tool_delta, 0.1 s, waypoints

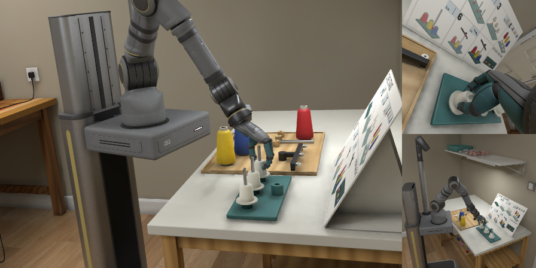R 121 424 1213, 0 100 -2, 67 -1 -74, 23, tips 13 20 104, 17 55 105, 3 56 105. Base. Camera 1246, -2 26 96, 100 9 0

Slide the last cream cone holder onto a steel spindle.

R500500500500500500486t501505499i500497499m500498500 B500500500
